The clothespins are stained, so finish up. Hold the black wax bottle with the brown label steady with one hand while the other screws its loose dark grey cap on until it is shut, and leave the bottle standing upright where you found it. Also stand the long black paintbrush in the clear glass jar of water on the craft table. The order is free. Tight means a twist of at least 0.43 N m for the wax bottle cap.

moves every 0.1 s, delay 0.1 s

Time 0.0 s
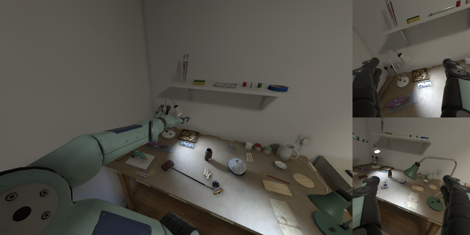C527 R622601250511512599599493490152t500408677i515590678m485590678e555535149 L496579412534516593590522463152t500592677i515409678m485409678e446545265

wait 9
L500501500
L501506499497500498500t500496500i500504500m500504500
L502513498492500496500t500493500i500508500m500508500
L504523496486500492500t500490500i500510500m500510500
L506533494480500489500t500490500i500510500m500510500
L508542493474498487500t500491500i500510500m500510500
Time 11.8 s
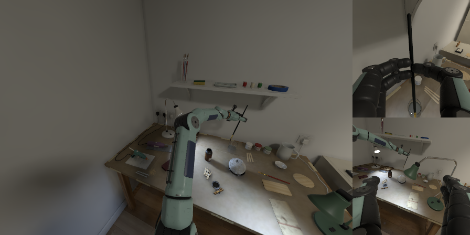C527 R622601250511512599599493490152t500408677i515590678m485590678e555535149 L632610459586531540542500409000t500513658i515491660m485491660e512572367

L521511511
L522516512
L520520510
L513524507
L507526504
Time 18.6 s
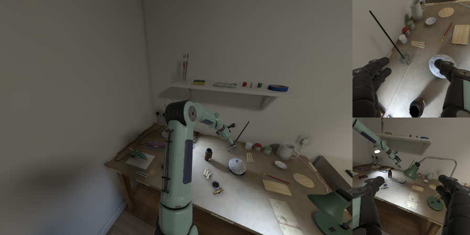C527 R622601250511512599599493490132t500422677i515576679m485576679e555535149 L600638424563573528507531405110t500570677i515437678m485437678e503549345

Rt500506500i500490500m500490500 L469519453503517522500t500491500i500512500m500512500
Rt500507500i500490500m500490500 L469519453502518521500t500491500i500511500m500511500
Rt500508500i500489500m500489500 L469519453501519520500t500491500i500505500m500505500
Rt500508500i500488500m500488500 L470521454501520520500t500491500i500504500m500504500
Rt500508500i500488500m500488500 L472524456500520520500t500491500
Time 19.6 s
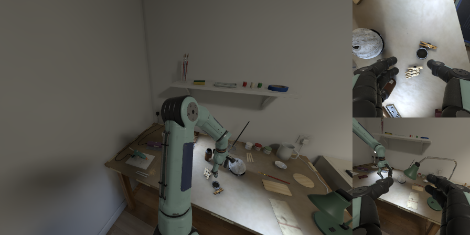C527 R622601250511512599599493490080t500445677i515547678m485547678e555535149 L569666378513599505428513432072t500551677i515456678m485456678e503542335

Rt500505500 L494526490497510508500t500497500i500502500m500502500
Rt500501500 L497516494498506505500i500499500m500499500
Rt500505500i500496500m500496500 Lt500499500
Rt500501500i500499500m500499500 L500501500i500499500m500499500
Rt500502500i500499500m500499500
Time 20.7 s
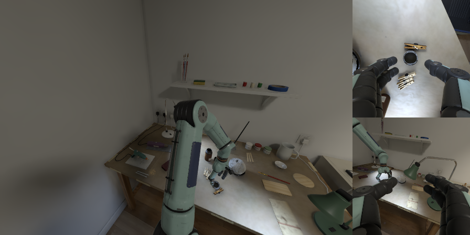C527 R622601250511512599599493490068t500454677i515544678m485544678e555535149 L566679373500600500417500445065t500544677i515457678m485456678e511547341

L501518501t500498500i500502500m500502500
L501522501t500497500i500502500m500502500e508510512
L500522501t500492499i500507499m500507499e508511512
L500519500t500499500i500501500m500501500e508509510
L500514500t500502500
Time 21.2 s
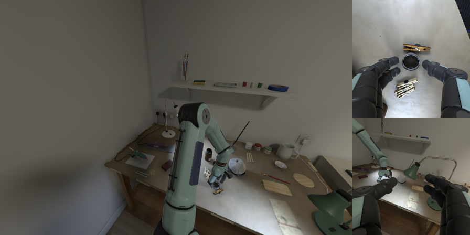C527 R622601250511512599599493490068t500454677i515544678m485544678e555535149 L566689374500600499417499445053t500537676i515462678m485462678e516551346

L500509500i500498501m500498501
L499504500i500499500
L500501500t500496500i500504500m500504500
Li500505500m500505500
Li500505500m500505500
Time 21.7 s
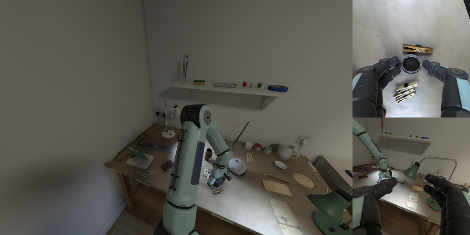C527 R622601250511512599599493490068t500454677i515544678m485544678e555535149 L566693374500600500417500445055t500539676i515462678m485461678e518553348

Lt500496500i500505500m500505500
Lt500496500i500505500m500505500
Lt500496500i500505500m500505500
Lt500501500i500501500m500505500
Lm500505500
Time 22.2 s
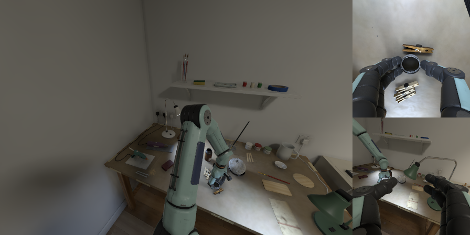C527 R622601250511512599599493490068t500454677i515544678m485544678e555535149 L566693374500600500417500445044t500534676i515468678m485467678e518553348

Lm500505500
Lm500501500
Lt500493499i500505499m500504499
Lt500487497i500510498m500508498
Lt500484496i500512497m500512497
Li500512497
Lt500485496i500513497m500513497
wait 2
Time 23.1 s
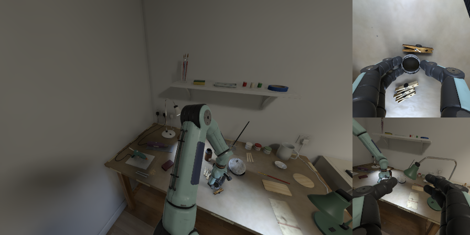C527 R622601250511512599599493490068t500454677i515544678m485544678e555535149 L566693374500600500417500445040t500533676i515470678m485470678e518553348

L500496500
L500491500
R499499501500500499500 L500480500499500499500
R499498504499499498500 L500470499497500497500
R496495511498496495500 L501460499493499494500
R494491520498494490500 L502455498488498491500
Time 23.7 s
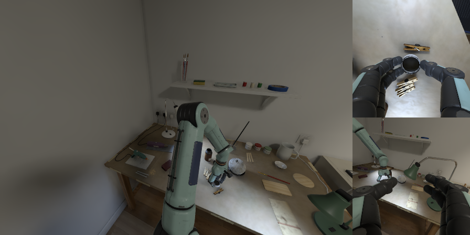C527 R622601251510513599599491491068t500454677i515544678m485544678e555535149 L566685373502600498417500444040t500533676i515470678m485470678e513550345

R492488529497491486500 L502454497483497488500
R490485535496489483500 L502455496480496486500
R489483540496487480500 L504455495478496484500
R488481543497486479500 L505454493476496483500
R488480544498485478500 L506454491475496482500
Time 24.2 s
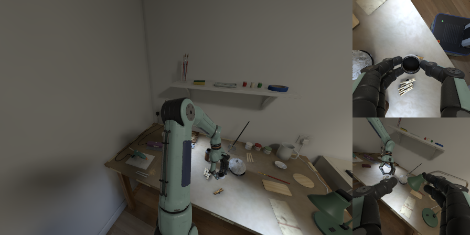C527 R618595265499517599595469507068t500454677i515544678m485544678e560535152 L567663371521594474420501440040t500533676i515470678m485470678e500545340

R487480545499485478500 L506454490475496482500
R487480545500485478500 L506455489474496483500
R488480545500484479500 L507455489473497484500
R488480545501484479500 L507456489473497484500
R488481545503484480500 L507456488473498484500
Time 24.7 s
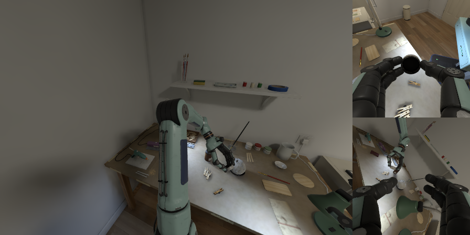C527 R610584291477526594565433534068t500454677i515544678m485544678e572536162 L571635364551560438424496435040t500533676i515470678m485470678e496547343

R487480544504483480500 L506455488474498484500
R487481544505483480500 L507456487473499484500
R486484544506482481500 L508457487473500484500
R485489543506482482500 L508457487473500485500
R483499541507482482500 L508458487474500485500
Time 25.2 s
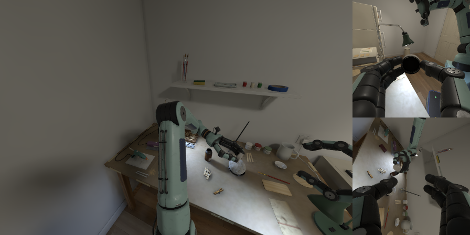C527 R603575313461532586527414544068t500454677i515544678m485544678e586540180 L575613358562515423424487436040t500533676i515470678m485470678e494552349

R480509538508482482500 L507460487475501486500
R480515532508484485500 L505468489479501488500
R482517525507486488500 L504476492484501491500
R487514517505490491500 L503485494490501494500
R492509510504494495500 L502493497
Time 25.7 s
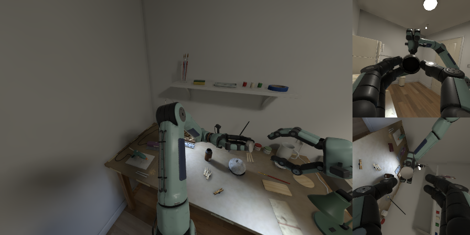C527 R593578332445537575485407535068t500454677i515544678m485544678e597549200 L578592351560469427420480443040t500533676i515470678m485470678e494554351

R496505505502497498500
L500500499
hold
hold
R498502503t500501500i500499500m500499500
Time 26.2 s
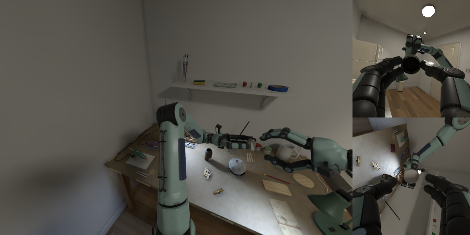C527 R590581337441538571476407529068t500454677i515544678m485544678e599552204 L579589350559463428419480445040t500533676i515470678m485470678e494554352

R495504506t500505500i500495500m500495500
R491506511
R489507514i500498500m500498500
R488508515t500510498i500493499m500493499
R488508514t500501500i500499500m500499500
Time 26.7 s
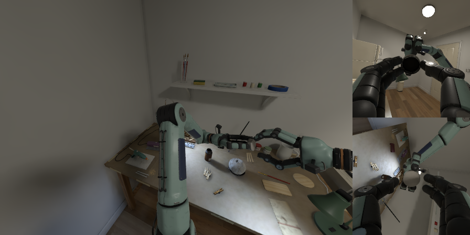C527 R586584342441538571476407529059t500458677i515540678m485540678e598553207 L579589350559463428419480445040t500533676i515470678m485470678e494554352

R491506511
R495503507
R498502503
Rt500502500i500498500m500498500
R499500500t500505500i500495500m500495500
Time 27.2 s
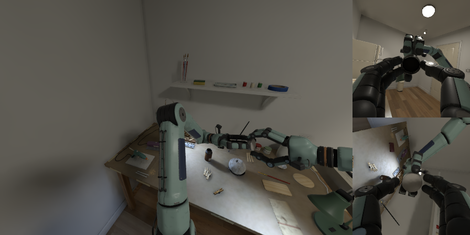C527 R583587346441538572476407529057t500459677i515539678m485539678e598554211 L579589350559463428419480445040t500533676i515470678m485470678e494554352

Rt500505500
Rt500505500i500495500m500495500
Rt500505500i500495500m500495500
Rt500505500i500495500m500495500
Rt500501500i500499500m500495500
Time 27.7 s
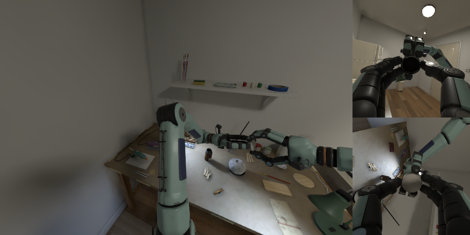C527 R583587346441538572476407529043t500466677i515532678m485532678e598554211 L579589350559463428419480445040t500533676i515470678m485470678e494554352

Rt500505498i500496499m500497499
Rt500515495i500489497m500490497
Rt500524492i500482495m500484495
Rt500524491i500481494m500482494
Rt500524492i500481494m500481494
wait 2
Lt500492498i500506498m500506498
Lt500499500i500501500m500501500
Lt500501500i500499500m500499500
hold
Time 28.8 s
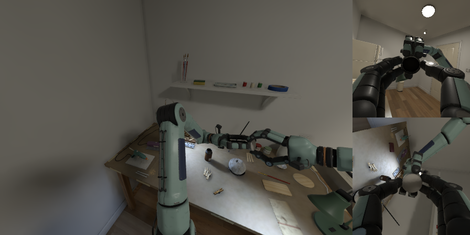C527 R583587346441538572476407529039t500469676i515531678m485530678e598554211 L579589350559463428419480445043t500534676i515469678m485469678e494554352

Lt500501500i500499500m500499500
Li500499500m500499500
Lt500505500i500495500m500495500
Lt500507500i500492500m500493500
Lt500505500i500495500
Lt500501500
L498500502t500501500i500498500m500497500
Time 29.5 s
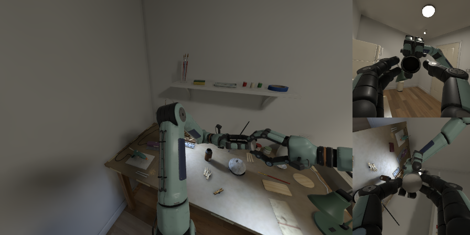C527 R583587346441538572476407529039t500469676i515531678m485530678e598554211 L579589350559463428419480445057t500541676i515462678m485462679e494554352

L496502505t500504500i500495500m500495500
L492506510499499500500t500507500i500492500m500492500
R500500500500500499500 L487511517499498500500
R499503500500499496500 L483518524500495501500
R497507499500497492500 L481525529501489502500
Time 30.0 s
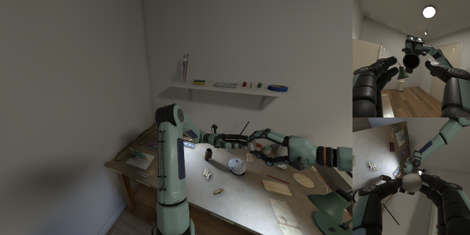C527 R583587346441538572475408529039t500469676i515531678m485530678e598554211 L575592356560462430421479443070t500547676i515454678m485454679e492557354

R495513499499495486500 L482533532501483504500
R494518499499492480500 L484539534501478505500
R492521499498490477500 L485542535501474506500
R491524499497488475500 L486544535501473507500
R490525498497486474500 L486544534502473509500
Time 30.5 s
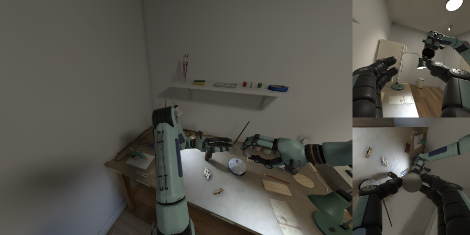C527 R580596345448557563444421525039t500469676i515531678m485530678e594552215 L567612375585469457449475418071t500547676i515454678m485453679e487561358

R490525499497485475500 L487544534503472510500
R491525499496484476500 L487544534503472510500
R491524499495483476500e478501524 L488544534503473510500
R490525499494482477500e478502526 L488544535503473511500
R489525500493481479500e478505527 L489543535503473512500e500505504
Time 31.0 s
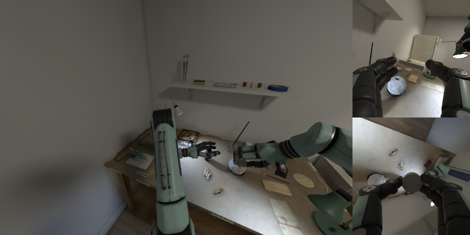C527 R575610344463582544410456506039t500469676i515531678m485530678e585551225 L560636395599486502499475403072t500548676i515454678m485453679e485563360

R490526499492480480500 L490543534502473513500
R490527499491479480500 L490545533502473513500
R490526499491479482500 L494544530502475513500
R491524500490480484500 L499544525502476513500
R491522500490481486500 L503543520501477513500
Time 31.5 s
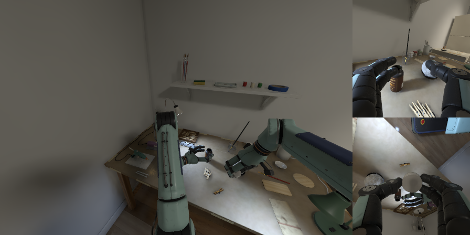C527 R570624343483596520404488474039t500469676i515531678m485530678e574556240 L555660414588505547548485413072t500548676i515454678m485453679e488568364

R491522500490482488500 L506543515501478513500
R492520499491484489500 L508540511501481512500
R494516499493487492500 L508531506500485510500
R496510500495492495500 L507519503500490506500
R498504499497496497500 L505508501500495503500
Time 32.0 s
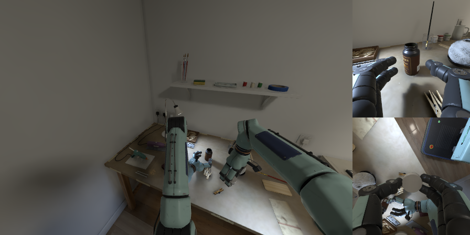C527 R567635343498600502415500448039t500469676i515531678m485530678e564563252 L557681421565520573575499434072t500548676i515454678m485453679e500579372

R500501500
hold
hold
hold
L503501503t500499500i500501500m500501500
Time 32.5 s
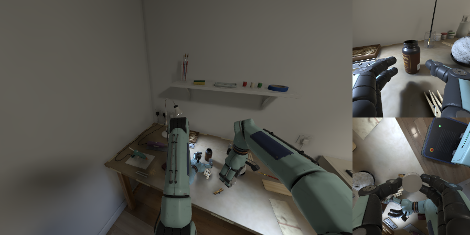C527 R567635343500600500416500446039t500469676i515531678m485530678e562565254 L557683421563521575577500436072t500548676i515454678m485453679e502580372

L506502506
L510503511t500494499i500505499m500505499
L513503515t500499500i500501500m500501500
L515503516t500494499i500505499m500505499
L514504514t500501501i500499500m500499500e504506503
